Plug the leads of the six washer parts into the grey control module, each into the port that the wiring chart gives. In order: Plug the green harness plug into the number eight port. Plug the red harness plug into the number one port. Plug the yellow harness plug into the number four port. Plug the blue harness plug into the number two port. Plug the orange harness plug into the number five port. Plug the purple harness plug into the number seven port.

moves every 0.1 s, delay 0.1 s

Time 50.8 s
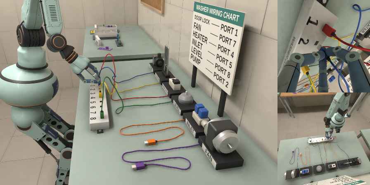C526 R447614510563577511576436514007t500494643i514505645m487505645e389487539

hold
Rt500501500
Ri474495485
R500501500
R500503500500499502500m526495484
R500504500500499503500
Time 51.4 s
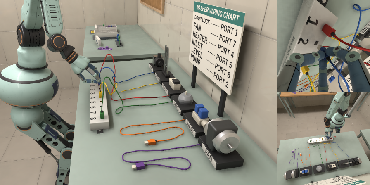C526 R447614510563577511576436514008t500494643i514505645m487505645e389487539

R500504500t500501500
R500504500i474495484
R500505500
R500505500
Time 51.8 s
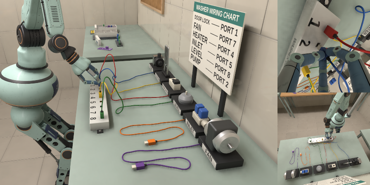C526 R447616510561579512577438514008t500494643i514505645m487505645e390488538

R500505501t500500501
R500505500i474496484
R501506500t500499500m526495484
R501507500
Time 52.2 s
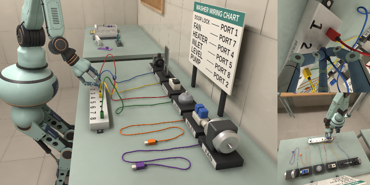C526 R447618511561579512577438514008t500494643i514506645m487506645e392489537

R501507500m526495484
R501507500t500499501
R501508500
R501508500
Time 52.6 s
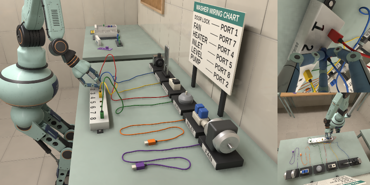C526 R447619510561578512577438514008t500494642i514507644m487506645e393490536

R501508500m527495484
R501508500
R501509500
R501500500500500500500t500509494i479488488m520488488
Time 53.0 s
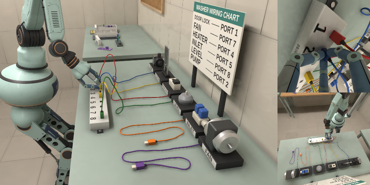C526 R447621511561578512577438514009t500493643i515508644m487507644e394491535

R502499500500500501500
Ri478490488m520489488
R501502500t500508495m521492488
Ri478492488
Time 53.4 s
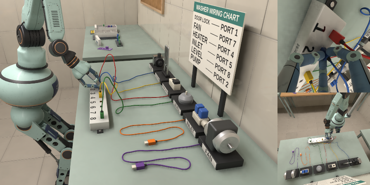C526 R447620511561578512577438514008t500494642i515506644m487505645e393490535

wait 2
R501500500
R501498500t500507496i477492488
Rm522493487
Ri477493487
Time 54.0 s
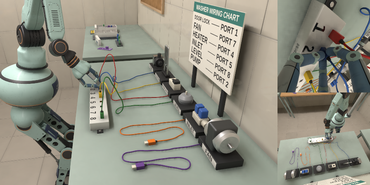C526 R447620511561579512577438514008t500494642i515505645m487505645e393490535

hold
Ri476494487
Rt500506497i482493490m518493490
R501499500500500501500t500502499i492498497m507498497
R501498500500500503500t500499500i501500500m499500500
R501497500499500504500t500497500i502502500m498502500
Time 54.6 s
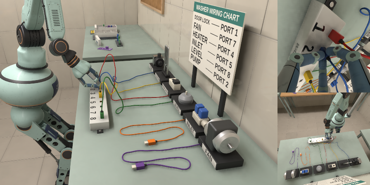C526 R447620511560579512578439514009t500493643i516505645m486505645e393490536

R499495499499500503500t500496500i504503500m496503500
R496490499500500503500t500488501i506506500m493506500
R493483499500501503500t500486503i506507501m494506501
R492465502499502502500t500489503i502504501m497504501
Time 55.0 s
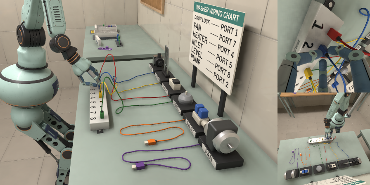C526 R446616510556582511581443515022t500485643i520509645m481508645e391488539

R492446506500503502500i499502501m499502501
R497437512500504502500t500498502
R504436516500504502500t500499501
R516444523500505503500
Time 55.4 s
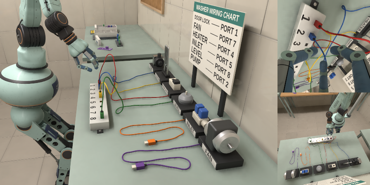C526 R444592513554584508583445511031t500477646i521512647m479511646e376479557

R527452531500505503500t500499500
R538463537500505502500
R544477539501505502500
R545488537501504501500
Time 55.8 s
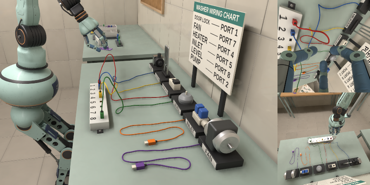C526 R458574527551586503586449505032t500476647i521512647m479511646e363476570

R539497531501503501500
R531500524501503500500
R522502517
R511502509
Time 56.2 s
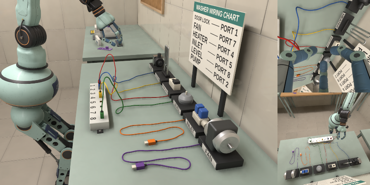C526 R473572540550587500587450501032t500476647i521512647m479512646e368477567

R503500503500500500500
R500500500
hold
hold
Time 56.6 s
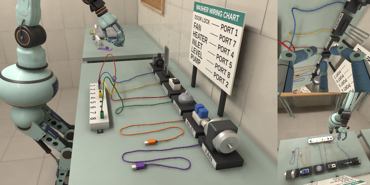C526 R475572541550587500587450501032t500476647i521512647m479511646e370477567

R500500500
R499500500
hold
R499500500
hold
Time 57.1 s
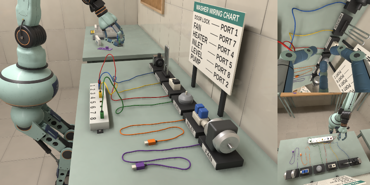C526 R475572541550587500587450501032t500476647i521512647m479511646e369477567

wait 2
B500499500
B500498501
B499496501
B499494501
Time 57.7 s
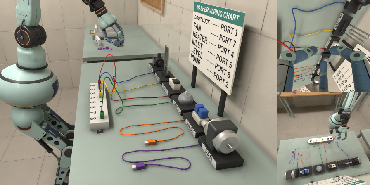C526 R475572541550587500587450501032t500476647i521512647m479511646e369477566

B498491502
B498490503
B498488503
B498487503
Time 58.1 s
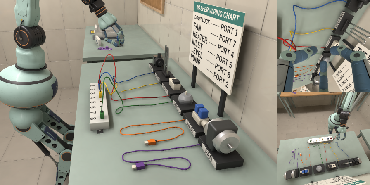C526 R475572538550587501587450501032t500476647i521512647m479512646e369477563

B498485504
B497483504
B497481505
B497480505
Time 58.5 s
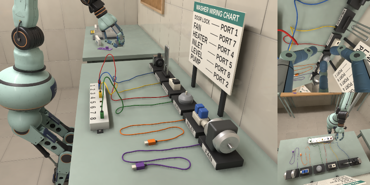C526 R475572533550587501587450502032t500476647i521512647m479512646e370477556

B496478506
B496477506
B496475506
B496474506
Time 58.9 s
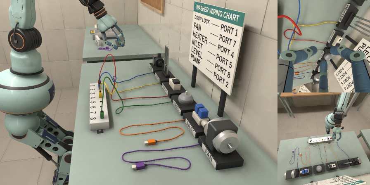C526 R476572525550587502587450504032t500476647i521512647m479512646e370477547

B495472507
B495471508
B495470508
B495469507
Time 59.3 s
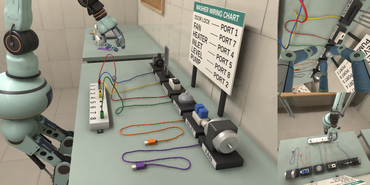C526 R477572515550587503587450505032t500476647i521512647m479512646e371477535

B494467508
B494466509
B494465509
B494464509
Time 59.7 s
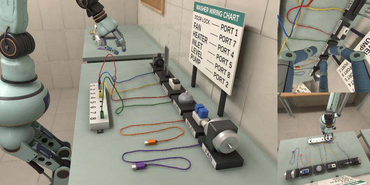C526 R479572504550587504586450508032t500476647i521512647m479512646e372477521

B494463509
B494463509
B494462509
B494461510
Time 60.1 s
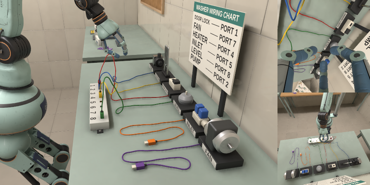C526 R481572491549587506586450510032t500476647i521512647m479512646e373477505

B494460510
B494461510
B493460510
B493460510
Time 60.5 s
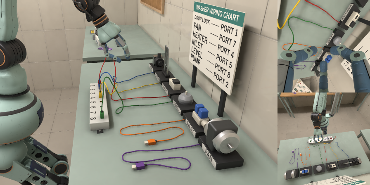C526 R484572477549587507586450513032t500476647i521512647m479512646e376477487

B493459510
B494459510
B494459510
B493459511
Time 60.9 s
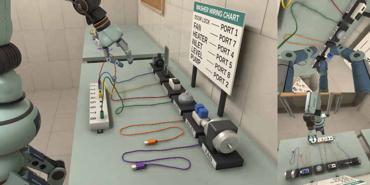C526 R487572463549587509585450515032t500476647i521512647m479511646e379477470

B493459511
B494460510
B494460510
B493460510
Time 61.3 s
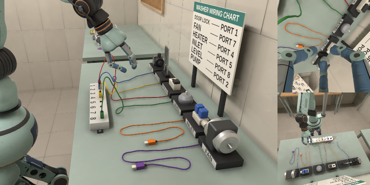C526 R490572449549587510585450518032t500476647i521512647m479511646e382477453

B493461510
B494462509
B494462509
B494463509
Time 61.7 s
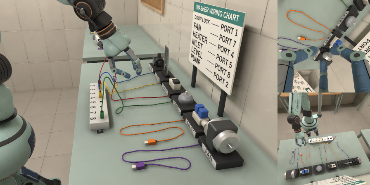C526 R494572435548587512584450520032t500476647i521512647m479511646e386477436

B494464509
B494464509
B494466509
B495466509
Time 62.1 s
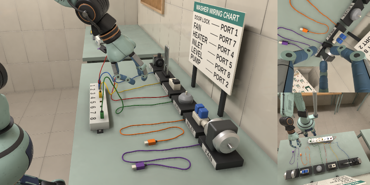C526 R498572423548587513584450523032t500476647i521512647m479511646e390477421

B495468508
B495469508
B495470507
B495471507
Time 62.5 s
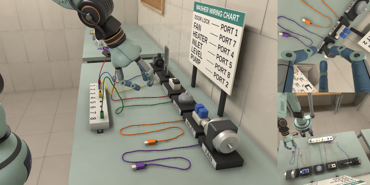C526 R502572412548587514583450525032t500476647i521512647m479512646e394477407

B495472507
B496474507
B496476506
B496478505
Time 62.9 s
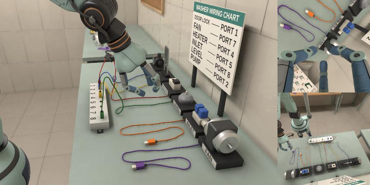C526 R506572403547587515583450527032t500476647i521512647m479511646e398477396

B496479505
B497481505
B497483505
B498484504
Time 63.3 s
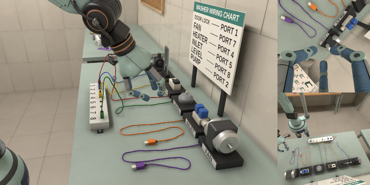C526 R509572396547587516582450528032t500476647i521512647m479511646e401477387

B498485503
B498487503
B498489503
B498491502
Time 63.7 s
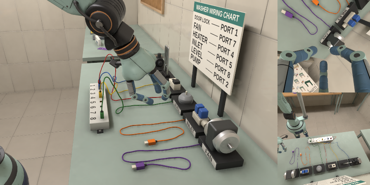C526 R511572391547587517582450529032t500476647i521512647m479512646e403477381

B499493502
B499495502
hold
B500499500
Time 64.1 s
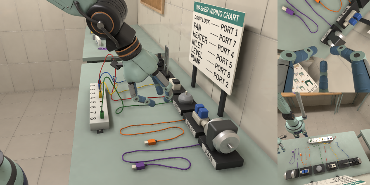C526 R512572389547587517582450529032t500476647i521512647m479511646e404477378

hold
hold
hold
hold
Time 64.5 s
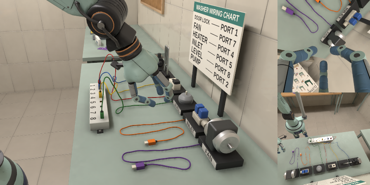C526 R512572388547587517582450529032t500476647i521512647m479512646e404477377

R501502505498500505500
R502504511496500511500
R504507518495501518500
R506509522493502522500
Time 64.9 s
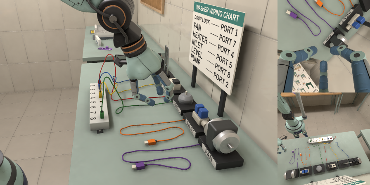C526 R512574392537592514587461531032t500476647i521512647m479512646e408478378

R506512522491502524500
R506515522492501524500
R506519523492501525500
R505523523492501525500
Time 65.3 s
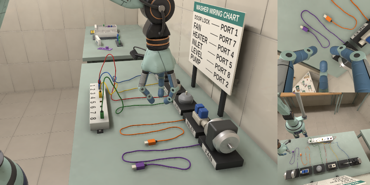C526 R514580401502600501595498532032t500476647i521512647m479512646e428485383

R506529523492501525500
R506535523493501525500
R506545521493501525500
R506553519493501523500
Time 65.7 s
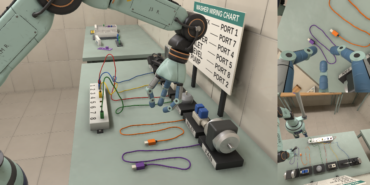C526 R515593411465593489589537528032t500476647i521512647m479512646e453505392

R504555515494501519500
R503549509496501513500
R501538505498501508500
R501527503499500505500
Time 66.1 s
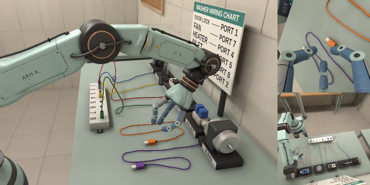C526 R515615416442580483576560523032t500476647i521512647m479512646e471536400

R501514501
R500504500
hold
hold
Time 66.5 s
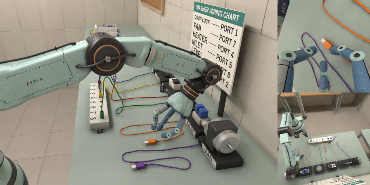C526 R515620417440578482575563522032t500476647i521512647m479512646e474545401

R496506500499501503500
R492512500499502505500
R490515499499503504500
R489514499499502503500
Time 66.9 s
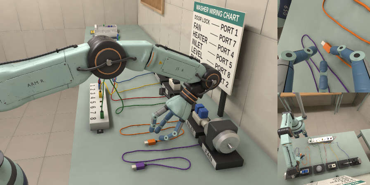C526 R513623416436575482572566520032t500476647i521512647m479512646e475547401

R492514499499501502500
R495513500
R498511500
R500508500
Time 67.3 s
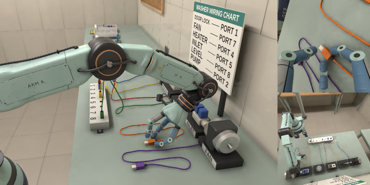C526 R510629416434573483571568518032t500476647i521512647m479512646e475548401

R500504500
R500502500
Ri501503501m500502501
Rm500503501
Rt500505500i496500501m504500501
R500503500
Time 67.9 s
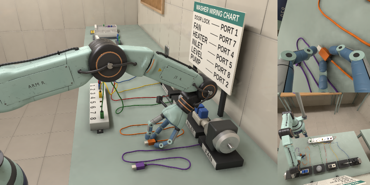C526 R510630416434573483571568518030t500476647i520510646m479510646e475549401

R500505500t500505500m505499501
Rt500505500i495500500m505499500
Rt500505500i495500501m505500501
R499503499t500505500i500503501m501503501
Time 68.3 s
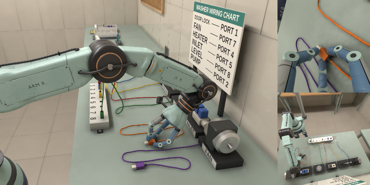C526 R510631416434573483571568518019t500482647i516506646m484506646e475550401

Rt500505500
Rt500505500m500504500
Rt500501499i498503500m502502500
Rt500503498i494501499m506500499
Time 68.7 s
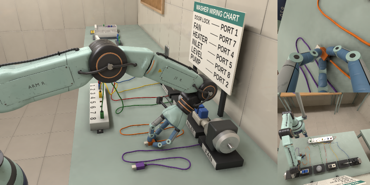C526 R510631416434573483571568518014t500487646i516505646m485505646e475550401

R500502500t500502498
R500499500
R499493500
R499482500
R500474500
R500482500i495499498
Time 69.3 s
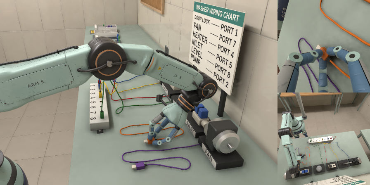C526 R510627416434573483571568518013t500489645i515507647m485506647e475547401

hold
hold
R500500500
R499498501t500502499i493498497m508498496
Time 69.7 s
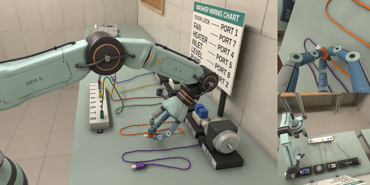C526 R510623416434573483571568518013t500489645i515507647m485506647e474544401

R496487506501500497500t500508496i486494492m514494492
R492474513502500493500t500513493i478490487m522490486
R485459522503501489500t500513492i476489485m523489485
R480448530503501486500t500510494m524490485
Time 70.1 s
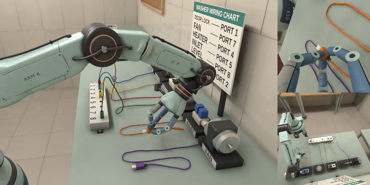C526 R508617419438577484574564519009t500493643i515505646m486505646e471536401

R476445534504501484500
R473447535504501483500t500508496i477491486
R470450536504501482500i476491486m524491485
R467453538505501480500
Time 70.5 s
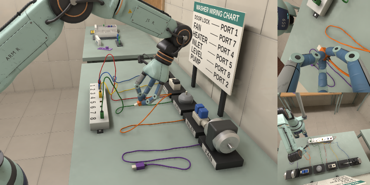C526 R499595433457590489587544521007t500495642i514505646m486504646e452508403

R462460539505501479500
R458468540505501478500
R453477542506501477500t500507496i475492485
R450487542506501476500
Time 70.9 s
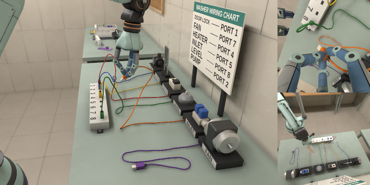C526 R484577451489599495597512521007t500495643i514505646m486505646e427488399

R448497540506501475500m525492485
R449507538506501475500
R456520533506501475500
R463534528507501475500
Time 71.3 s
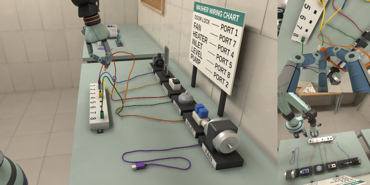C526 R462575469526596503594474520007t500495643i514505646m486505646e410481394

R475550518507501478500
R487561508506501482500
R497560502504501487500i474493484m526493484
R502552500502500491500
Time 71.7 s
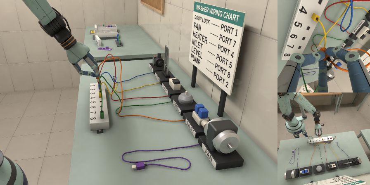C526 R451595477556582510581443515007t500495643i514505646m486505646e407484406

R505539500501500495500
R506526500t500506497i475494485
R504513499
Ri474494485
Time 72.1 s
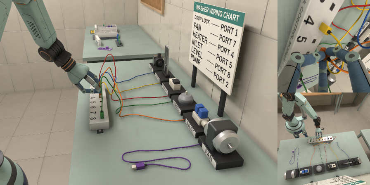C526 R452612478563577511575436514007t500495642i514505646m486505646e409492419

Rm526493485
Rt500505497
R501501500
R500501500m527493484
